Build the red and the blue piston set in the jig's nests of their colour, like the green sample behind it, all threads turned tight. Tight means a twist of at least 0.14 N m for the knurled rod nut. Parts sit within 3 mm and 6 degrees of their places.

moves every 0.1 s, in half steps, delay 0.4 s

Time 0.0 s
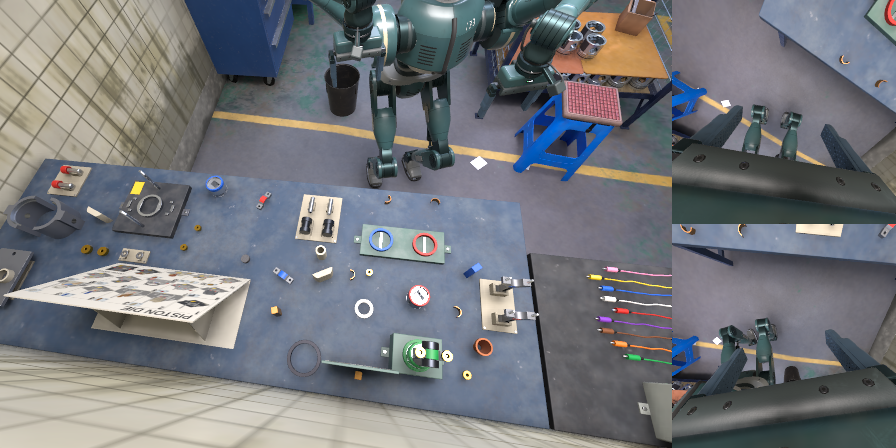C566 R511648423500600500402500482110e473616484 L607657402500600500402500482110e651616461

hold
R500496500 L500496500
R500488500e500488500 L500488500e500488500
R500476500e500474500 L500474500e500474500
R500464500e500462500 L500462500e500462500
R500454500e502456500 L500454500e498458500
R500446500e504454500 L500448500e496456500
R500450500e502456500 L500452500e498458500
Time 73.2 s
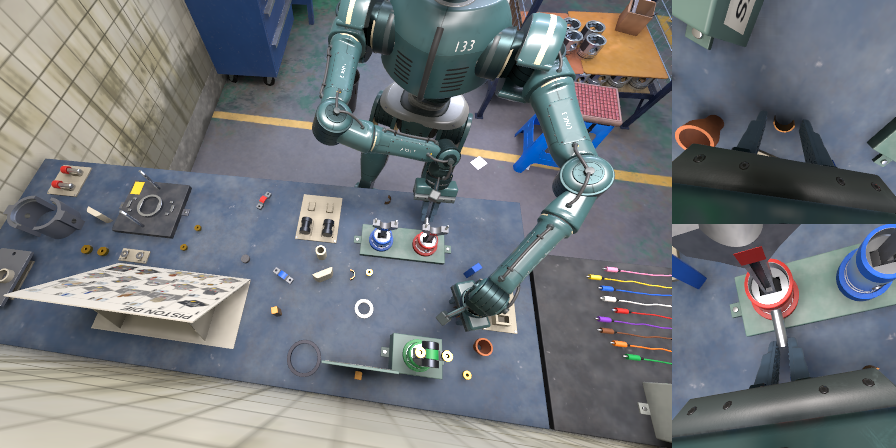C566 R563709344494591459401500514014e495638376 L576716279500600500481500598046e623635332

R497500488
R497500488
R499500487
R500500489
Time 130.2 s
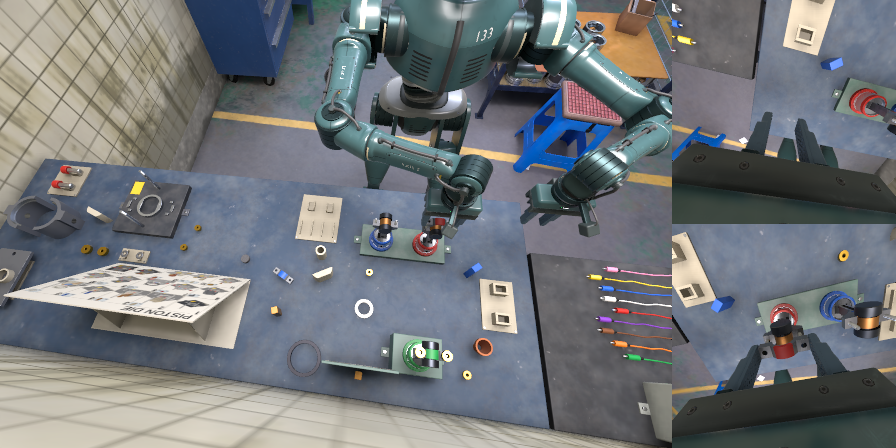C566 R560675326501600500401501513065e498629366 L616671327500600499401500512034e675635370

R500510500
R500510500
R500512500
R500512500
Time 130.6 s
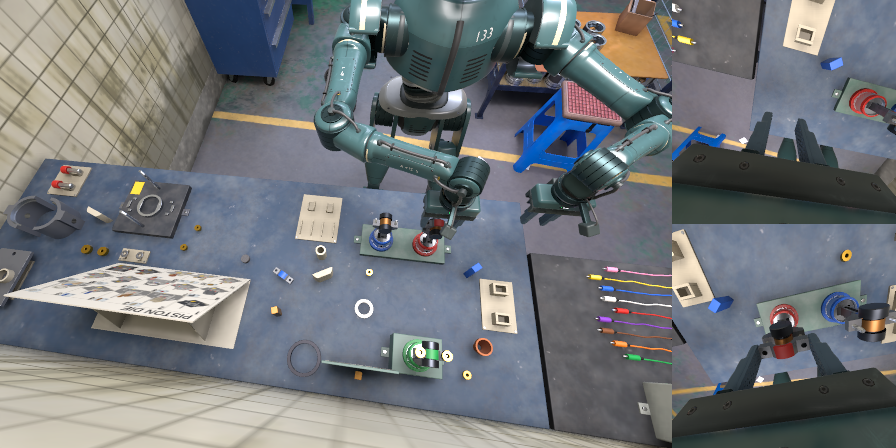C566 R560677326501600499401501512065e498631366 L616671327500600499401500512034e675635370

R500512500
R500510500
R500508500
hold
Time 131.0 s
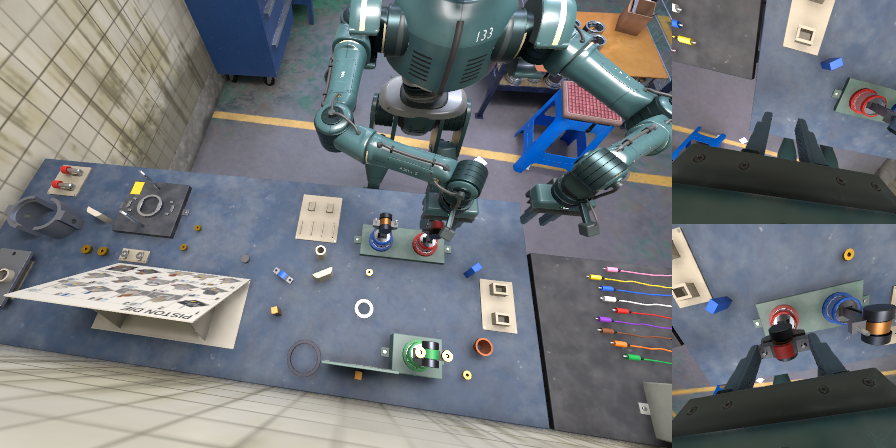C566 R560680326501600499401501513065e498632367 L616671327500600499401500512034e675635370

hold
R500504500502500500517
hold
hold
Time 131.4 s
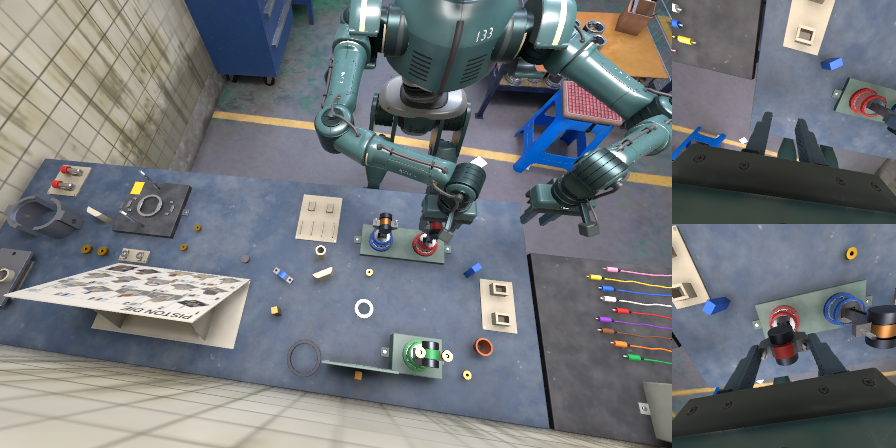C566 R561682326501600499401501513065e498633367 L616671327500600499401500512034e675635370

hold
R500494500
R500474500
R500452500
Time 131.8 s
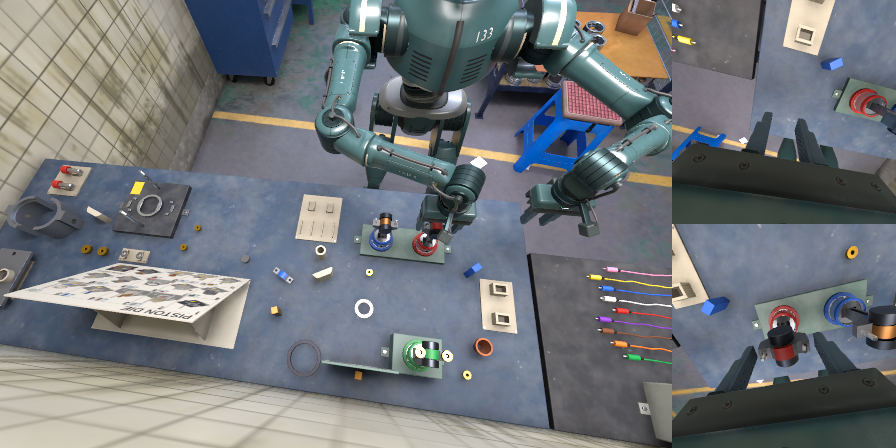C566 R560682326501600500401501513082e498634367 L616671327500600499401500512034e675635370

R502442500
R500448500
R500470500
hold
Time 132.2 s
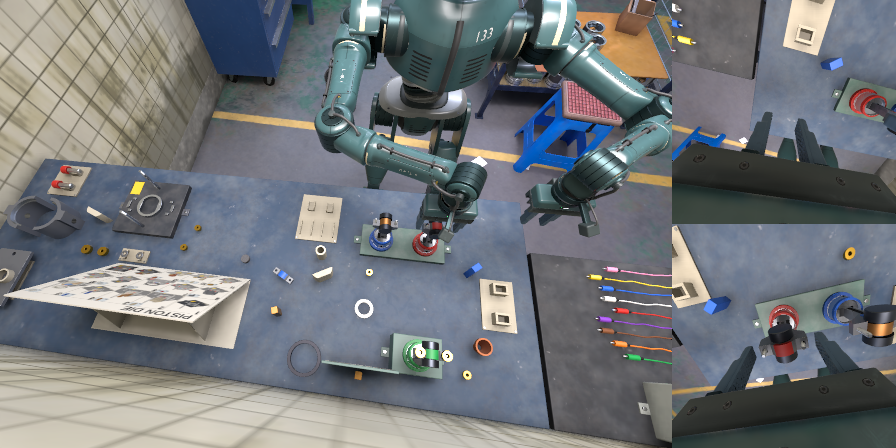C566 R560679326501600500401501513082e498633367 L616671327500600499401500512034e675635370

hold
hold
R500500500 B502498500
B508493500
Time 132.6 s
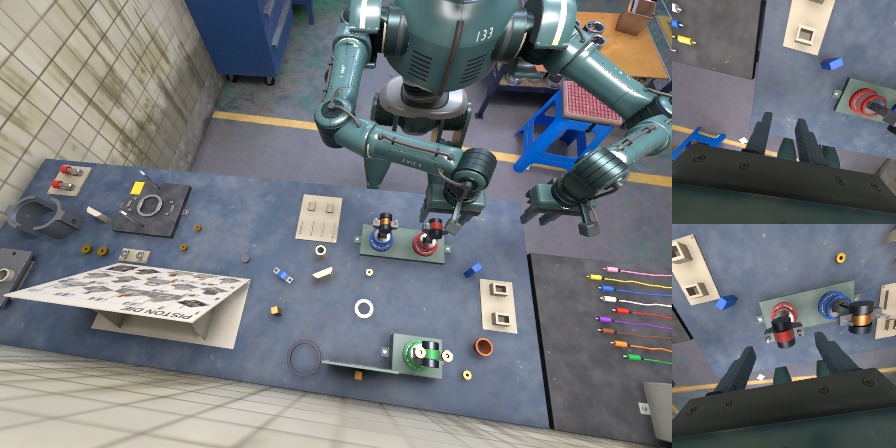C566 R561670326501600500401501512082e498628366 L616671327500600499401500512034e675635370

B517485501
B525478502
B531472502
B535468502
B537466502
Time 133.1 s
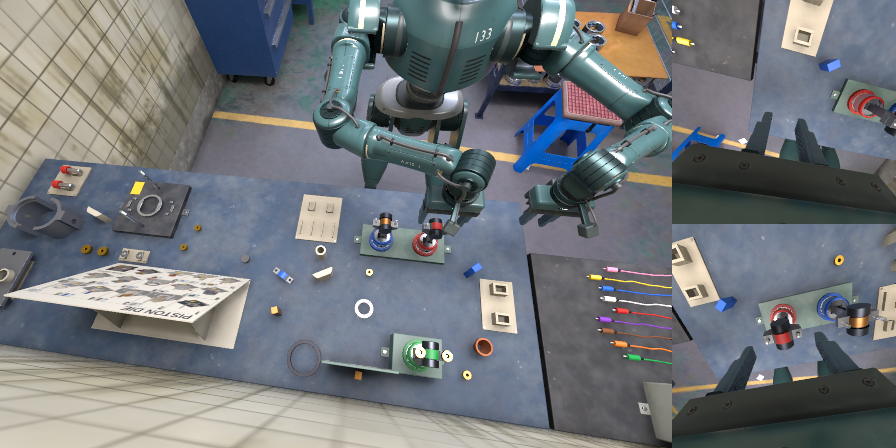C566 R558670324501600500401501512082e495628363 L613671324499600499401500512034e672635367

B537466502
B535468502
B532472502
B526477501
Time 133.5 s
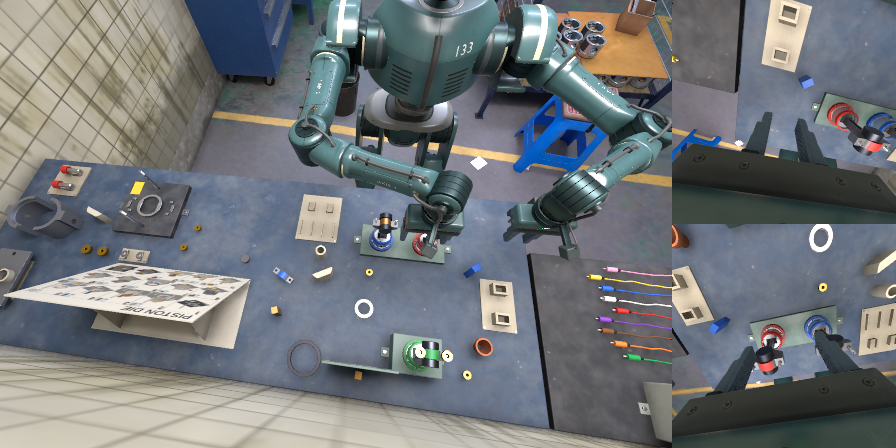C566 R546670313501600500401501512082e485628354 L601671313500600499401500511034e662635359

B519483501
B510491500
hold
hold
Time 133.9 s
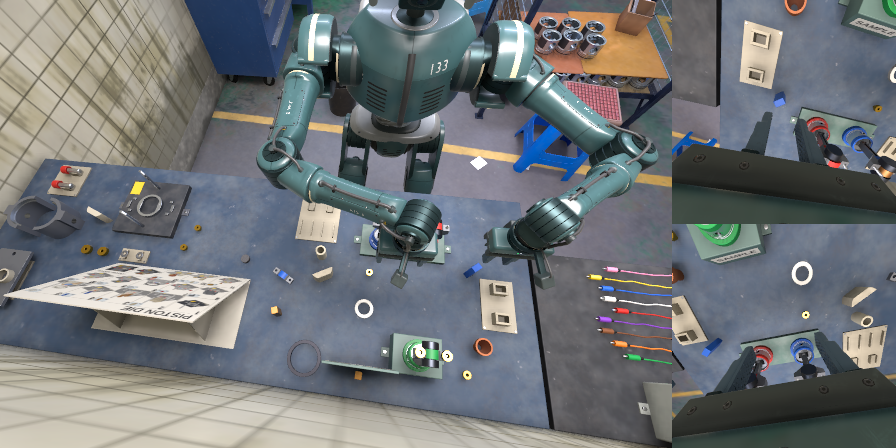C566 R530670298501600500401501511082e468628338 L586671299500600499401500510034e645635343

hold
hold
hold
hold
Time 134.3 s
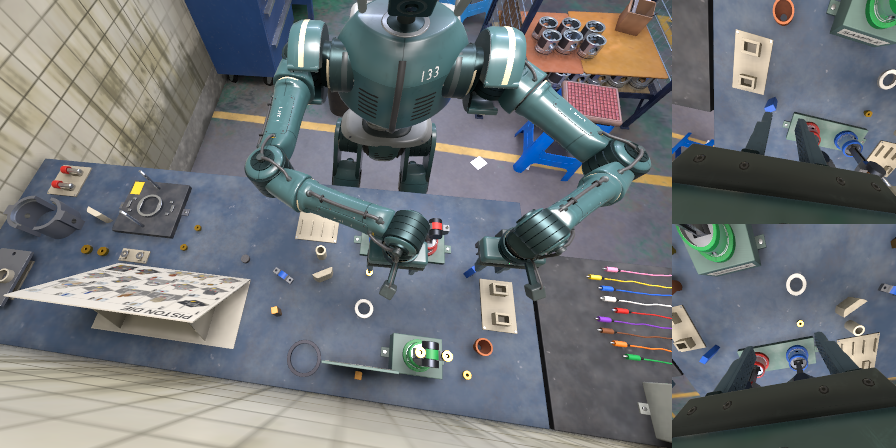C566 R528670296501600500401501511082e465628335 L583671297500600499401500510034e642635341

R482504502 L482506504500498500500
R458510505500502500500 L460516507500494500503
R428518508500508500500 L431528510500484500500
R407522511500516500500 L409536512500470500500
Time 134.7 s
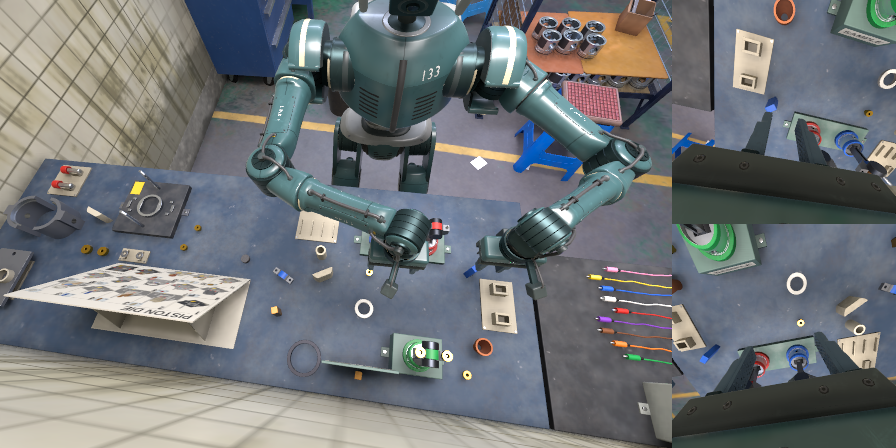C566 R528670296501600500401501511082e466628336 L584671297500600499401500510034e642635341

R391526514500522500500 L393542516500460500500
R385528515502524500500e406516543 L387544517500456500500
R383530515502524500500e411514548 L387546517500454500500
R385532515500524502500e416512554 L387544517498454500500
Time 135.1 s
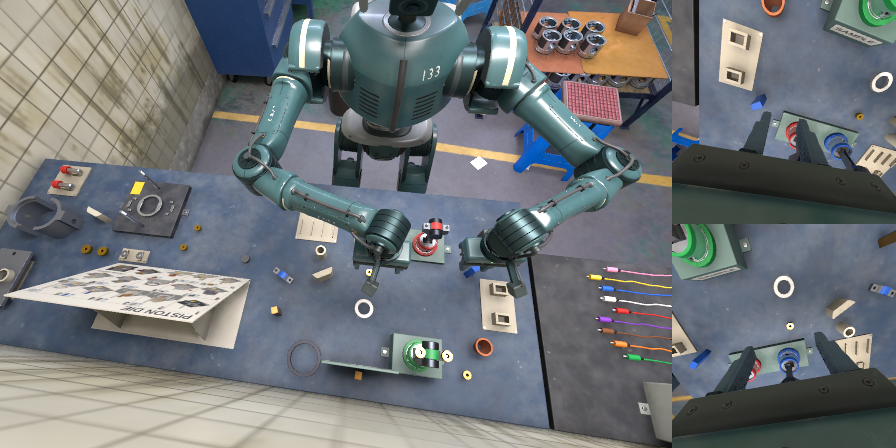C566 R518673298501600500401501515082e458630337 L573675299500600499400500502037e638637338

R385538515500524502500e424516557 L387546519498454500500
R387540515500524502500e430514560 L389546517498454500500
R387544515500526500500e437512562 L395548516500458500500
R393550514500524500500 L405548515500464500500
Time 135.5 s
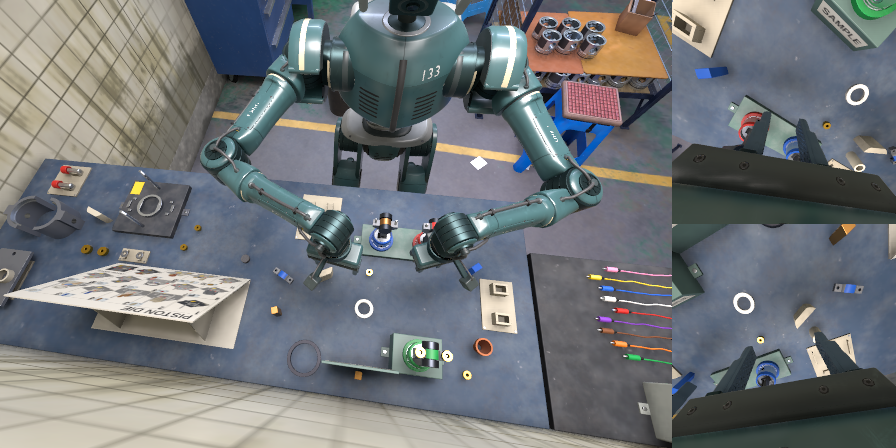C566 R493679301501600500405501532082e438633346 L550685302500600500405500470037e621643330

R405562513502522500500 L429542512498476500500
R421566509500518502500 L455532507498490502500e460510503
R450562506500512502500 L478518502
R476548503
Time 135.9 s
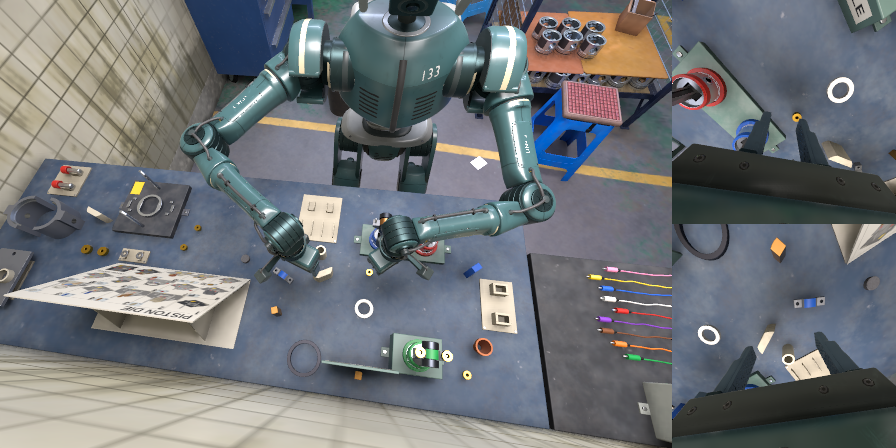C566 R470688304500600500413501549082e423636359 L527695306501600500418501442037e601649326

R492528503 L500500500500500500500
hold
hold
hold
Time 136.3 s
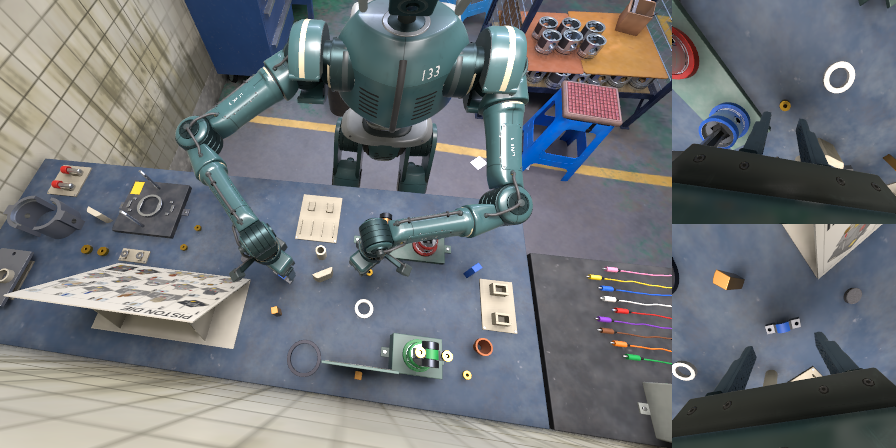C566 R456701305500600500419500558082e416640368 L518700307500600500423500436037e591652326

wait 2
R502516496 L502518498
R503536492 L502538496
R503552494500498500500 L502554496
R502554496 L502558498
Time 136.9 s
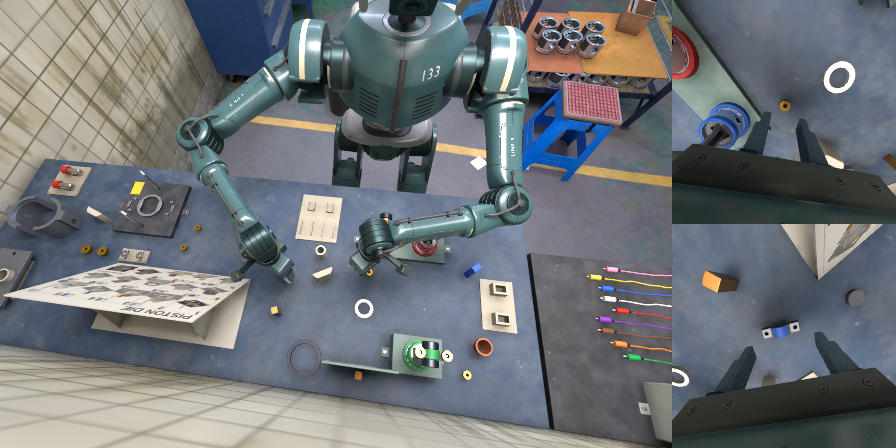C566 R455703306500600500419500558082e416642369 L518700307500600500423500436037e591652326

R500550498 L502552500
R500540498 L500542500
R502522500 L500524500
hold
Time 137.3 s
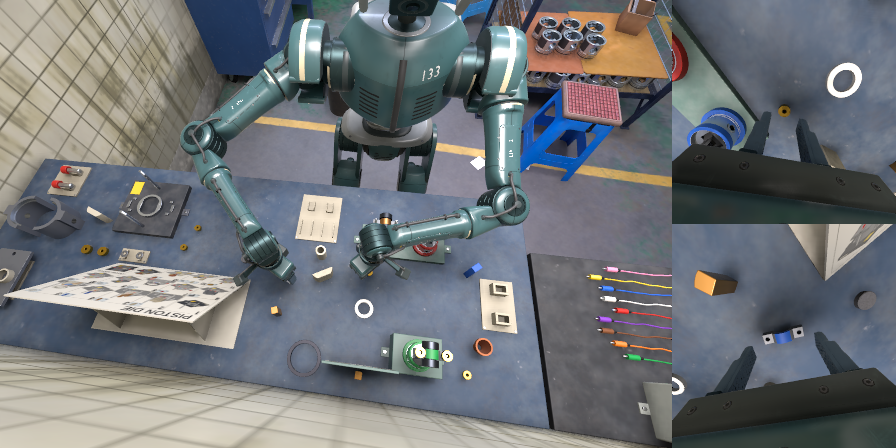C566 R455709304500600500418500558082e417644368 L519707307500600500423500436037e591655328

R500500500
hold
R500500500500500500476
L498498498
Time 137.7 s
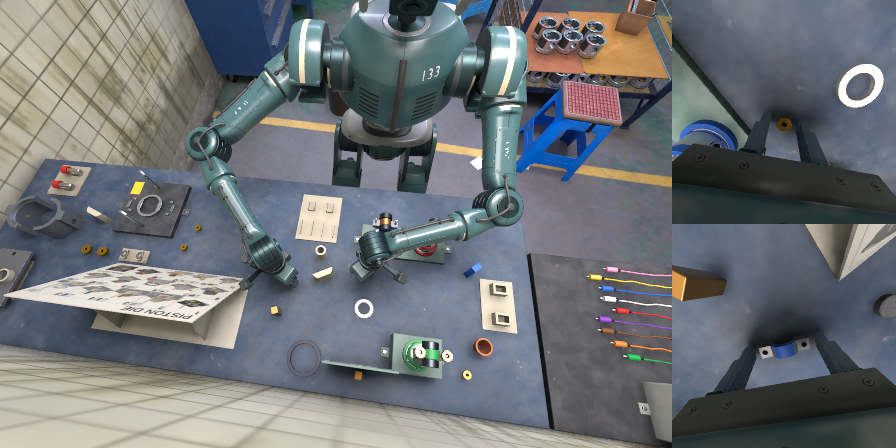C566 R455717304500600500418500558082e419648367 L519716306500600500423500436037e590659329

L498498498500500500479
hold
hold
hold
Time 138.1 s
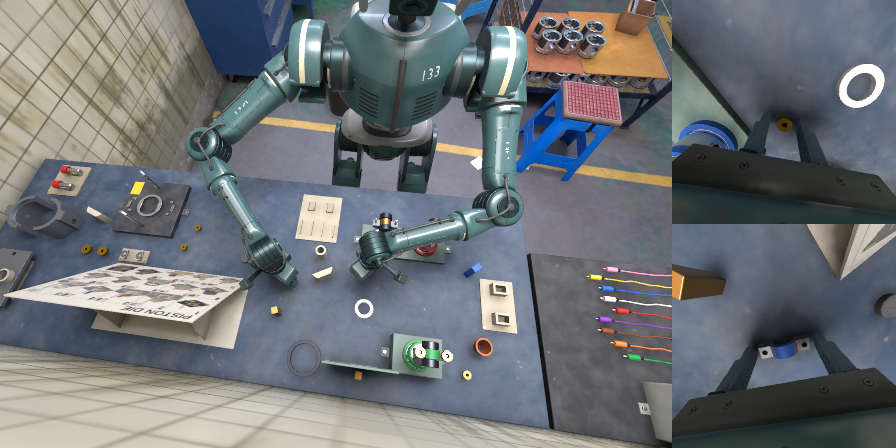C566 R455717304500600500418500558070e419648367 L519716306500600500423500436037e590659329

R500500500500500498491
hold
R500500500500500500500 L500500500500500500494
hold
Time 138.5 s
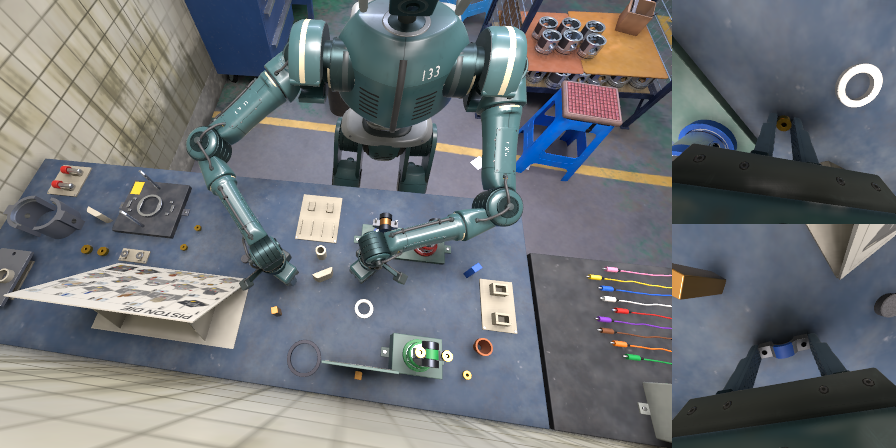C566 R455717304500600500418500558065e419648367 L519716306500600500423500436020e590659329

hold
hold
hold
R500478500 L500480500
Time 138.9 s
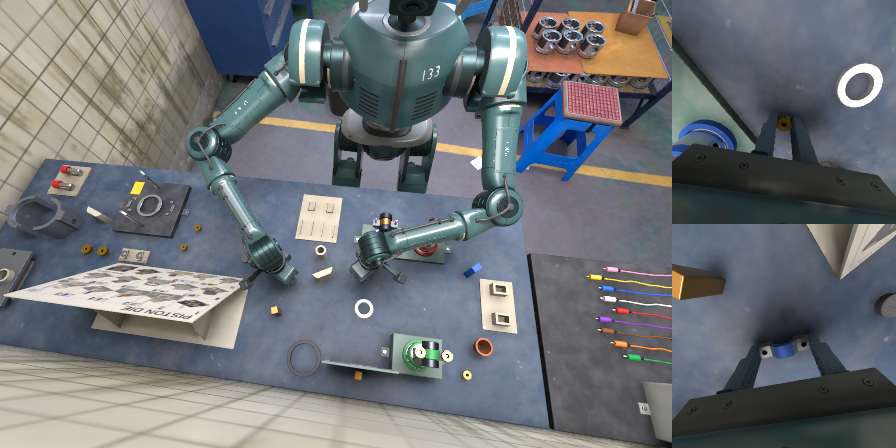C566 R455717304500600500418500558065e419648367 L519716306500600500423500436020e590659329

R504454500e492478501 L504458500500502500500
R521424506500496500500e492466497 L518430498500510500500e524464485
R542406515500490500500e495464493 L536416496500518500500e540456483
R563400523500484500500e502466486 L561410491500528500500
R580406529500482500500 L583418490502536500500
R592414534502480500500 L597428487502540500500
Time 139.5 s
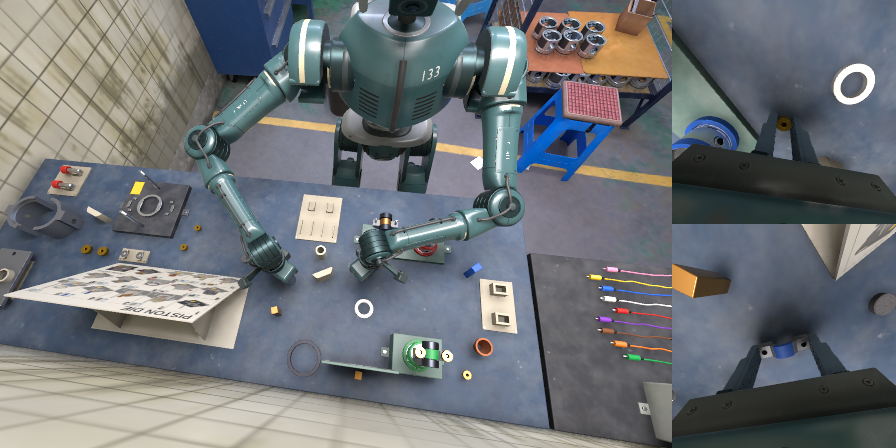C566 R456713304500600500418500558065e418646367 L519712306500600500423500436020e591657328

R601422537502480500500 L603438486502542500500
R603430539500480500500 L609446486502542500500
R605436538500480500500 L611452485502540500500
R609440540500480498500e558476445 L613454485500540500500
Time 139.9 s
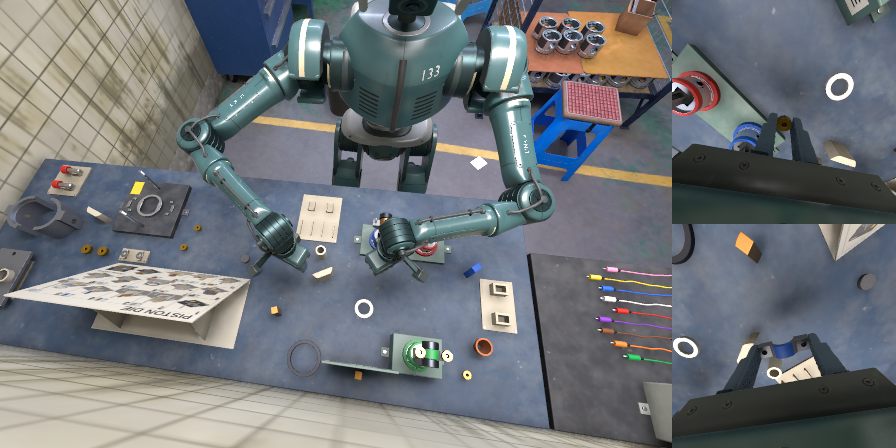C566 R468693309500600499413500549065e418639365 L531694305500600499412499452020e603648326

R613446541500478498500e566470444 L613456483500540500500
R616454543500478500500e578456443 L611462485502536498500
R616462543500480500500e582454446 L603466486502530498500
R607482540502484500500e586470456 L579476489500520500500
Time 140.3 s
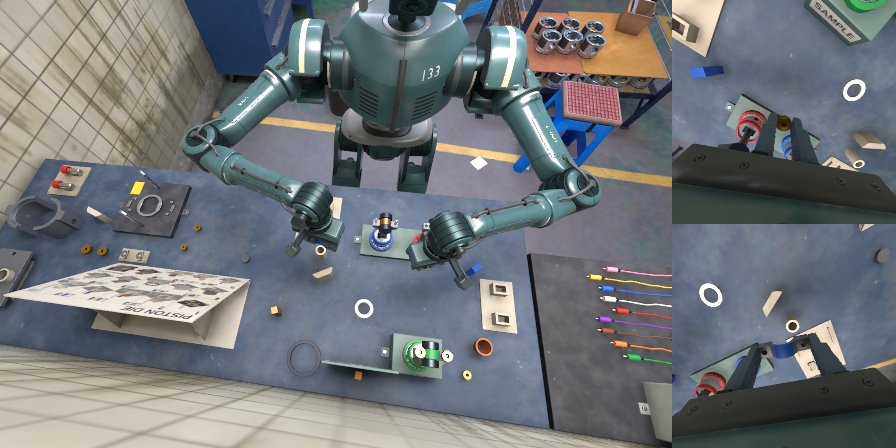C566 R489678317500600500407500536065e426635355 L553682302499600500402499481020e622642330

R597502535502486498500 L553482492500510500500
R567524525500492498500 L528492497
R534534514
R511526505
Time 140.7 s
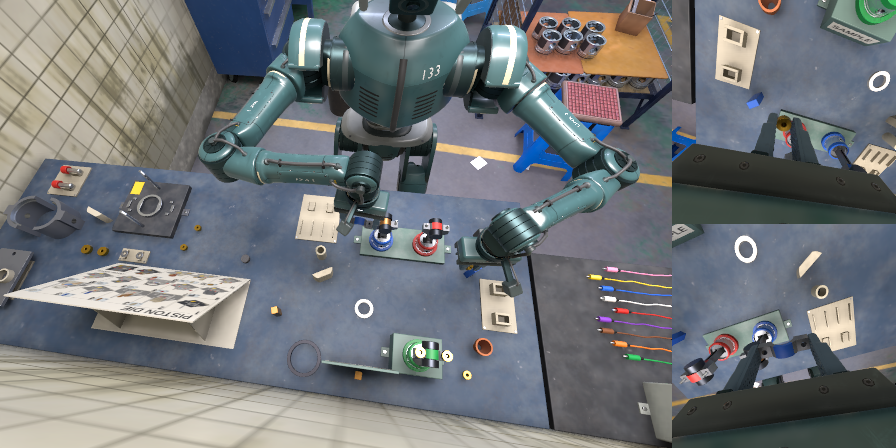C566 R514668326500600499402500521065e442627343 L576674299500600500400500506020e638636338

hold
hold
R500500500500498500500
hold
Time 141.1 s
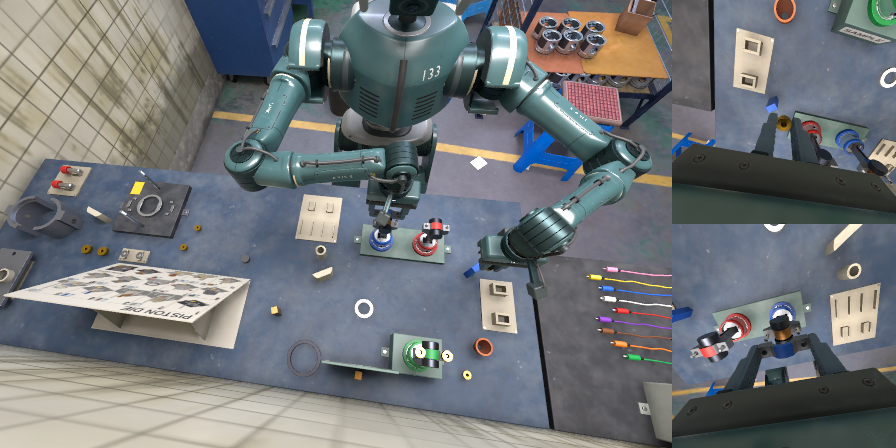C566 R528672332500600500401500514065e455627338 L584671298499600500401499511020e643635342

hold
hold
R500502498
R500508496500500502500
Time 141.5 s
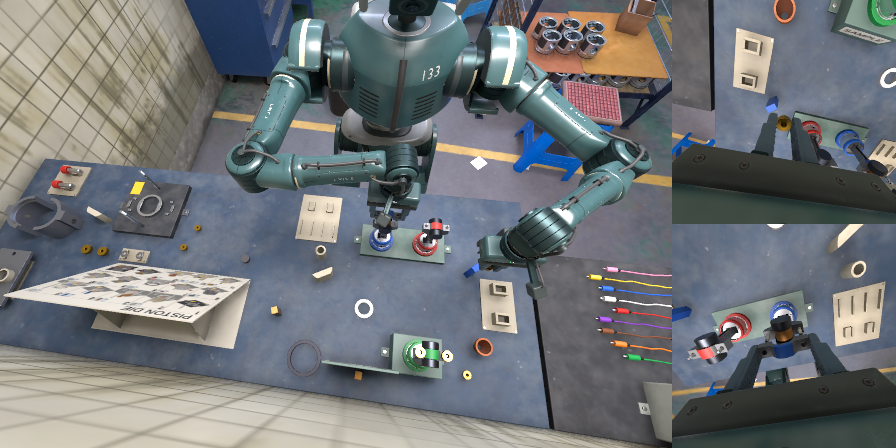C566 R529673332500600500401500514065e455628338 L584671298500600500401500511020e643635341

R497510494502498502500
R498510496
R500510498
R500512500
R500512500
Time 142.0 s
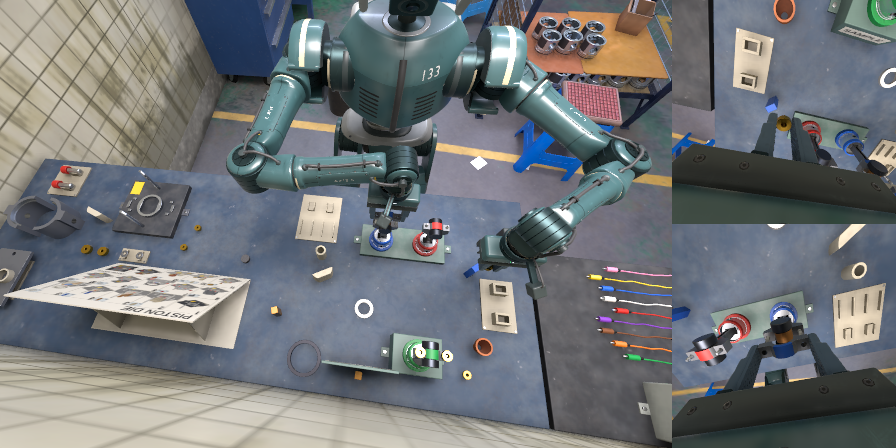C566 R529674331500600500401500514065e455628338 L584671298500600500401500511020e643635341

R500512500
R500510500
R500510500
R500510500
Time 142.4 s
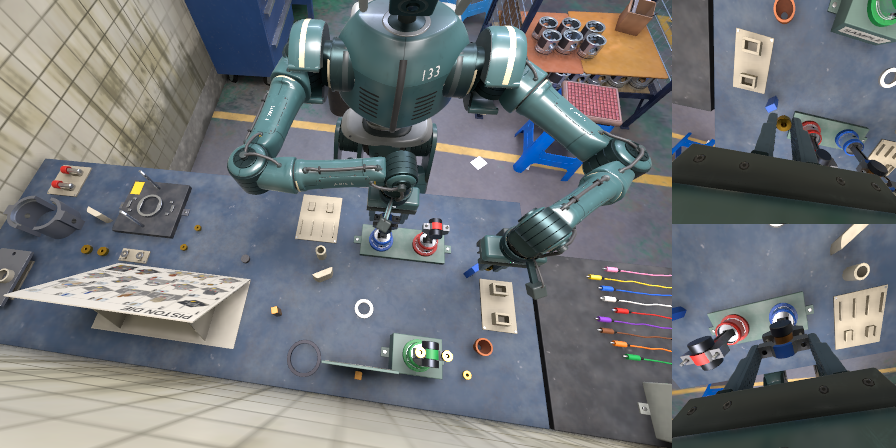C566 R528677331500600501401499513065e455630338 L584671298500600500401500511020e643635341

R500512500
R500512500
R500512500
R500510500
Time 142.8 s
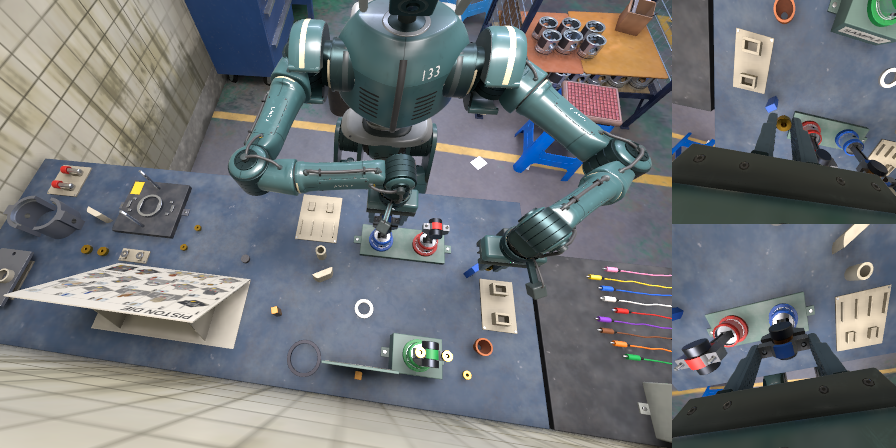C566 R528679331500600501401500513065e455631338 L584671298500600500401500511020e643635341

R500506500
hold
hold
R500500500
